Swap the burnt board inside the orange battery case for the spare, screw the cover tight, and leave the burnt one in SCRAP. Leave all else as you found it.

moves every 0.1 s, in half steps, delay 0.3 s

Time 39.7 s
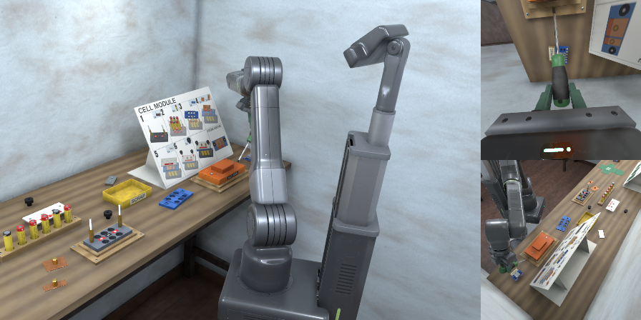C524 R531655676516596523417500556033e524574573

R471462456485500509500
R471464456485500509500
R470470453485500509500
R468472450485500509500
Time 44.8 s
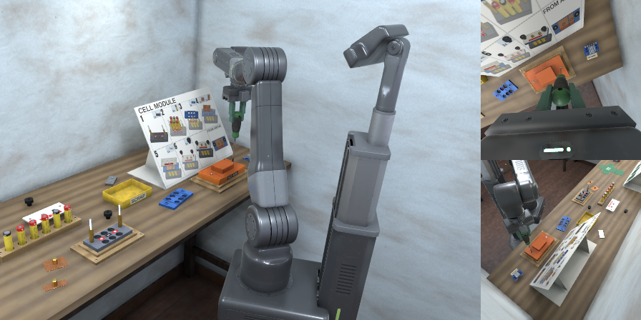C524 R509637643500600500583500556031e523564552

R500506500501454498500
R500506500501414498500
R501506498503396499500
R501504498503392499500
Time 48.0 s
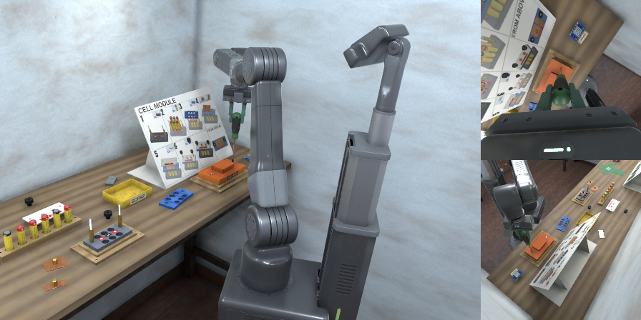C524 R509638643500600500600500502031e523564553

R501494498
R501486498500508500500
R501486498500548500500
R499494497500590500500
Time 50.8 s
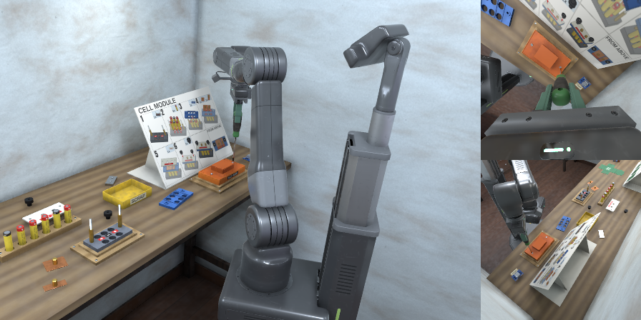C524 R509636643500600500489500599031e523564552

R500504500500392500500
R500504500500388500500
R500504500503386499500
R501504498503386499500
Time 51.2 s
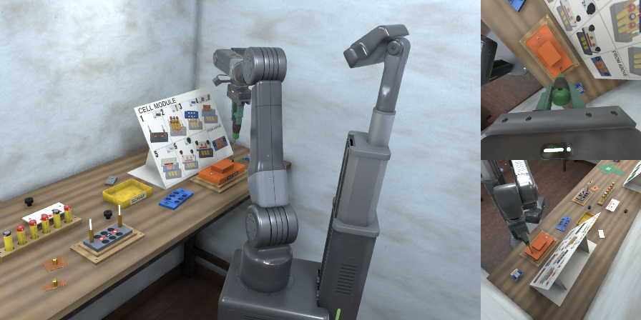C524 R509638643500600500450500586031e523564553

R498504499501386498500
R500504500501386498500
R501504498503386499500
R501504498503388499500
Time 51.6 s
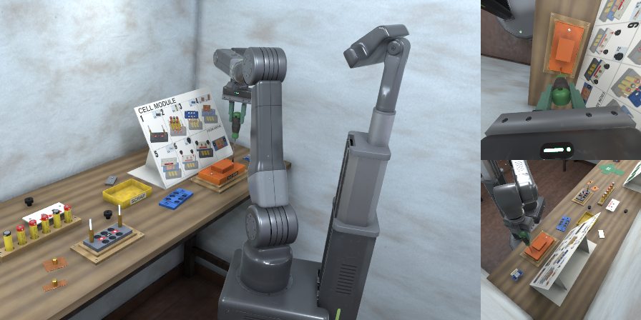C524 R509638643499600500402499519031e523564553

R498504499501388498500
R498504499501386498500
R501504498503386499500
R501504498502386501500
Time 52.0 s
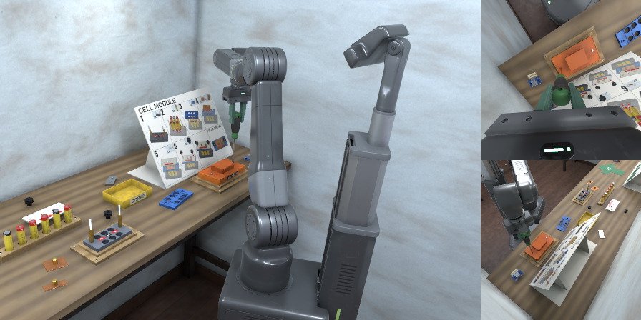C524 R509638643499600500421500438031e523564553

R501504498503386499500
R499504497503386499500
R498504499503386499500
R500504500501386498500
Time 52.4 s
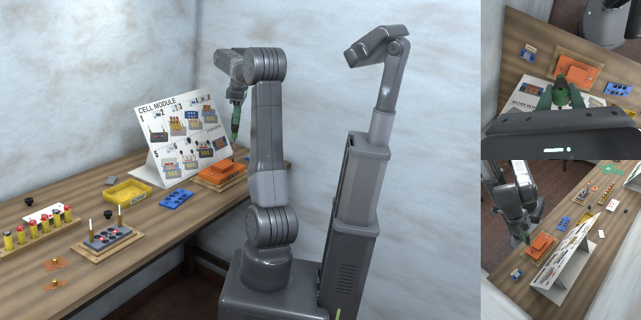C524 R509638643499600500495500400031e523564553

R500504500503388499500
R501504498502388501500
R501504498503386499500
R499504497503394499500
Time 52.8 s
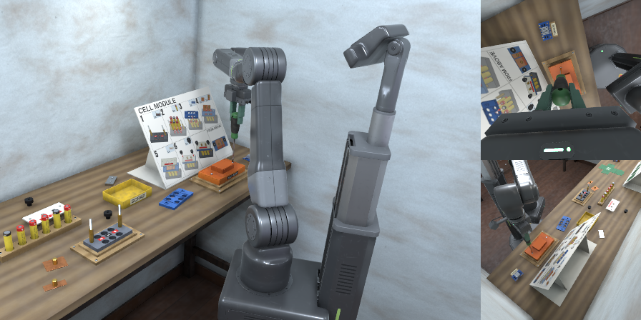C524 R509638643500600500565500424031e523564553

R501504498503434499500
R500504500500476500500
hold
hold
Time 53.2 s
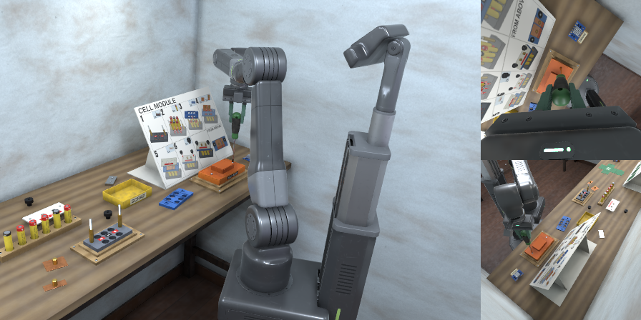C524 R509638643500600500600500502031e523564553

R499494497
R499486497503506499500
R499486497502546501500
R501494498500590500500
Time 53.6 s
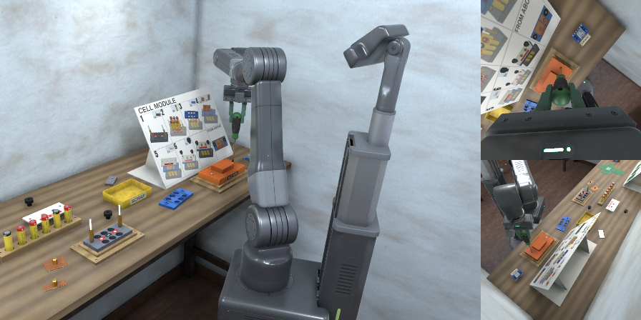C524 R509638643500600500600500507031e523564553

R501498498500608500500
R499498497500610500500
R499498497500610500500
R501498498500612500500
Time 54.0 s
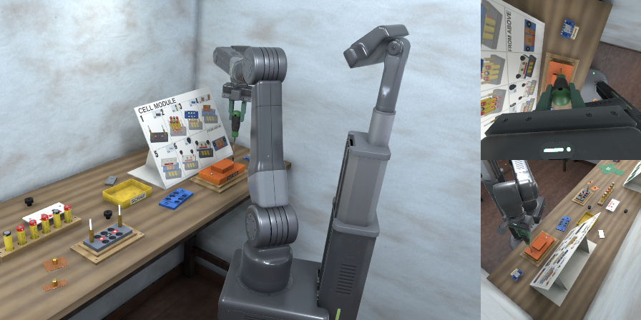C524 R509636643500600500592500461031e523564552

R501498498500612500500
R501498498499612502500
R501500498499612502500
R501500498500610500500
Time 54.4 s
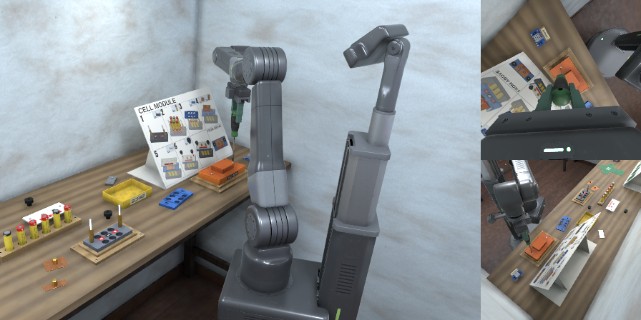C524 R509636643500600500531500405031e523564552

R501498498500610500500
R501498498500612500500
R501498498500612500500
R499498497500610500500
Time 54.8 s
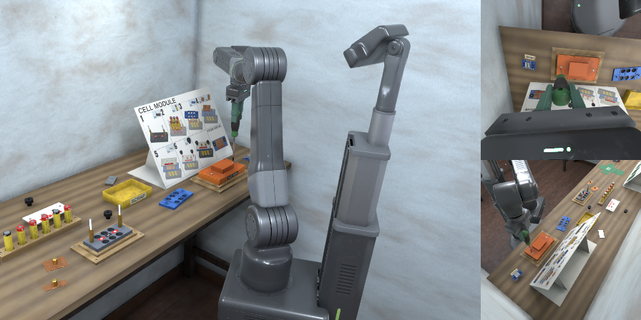C524 R509636643500600500449500414031e523564552

R499498497499610502500
R501498498499612502500
R501498498500612500500
R501498498500612500500
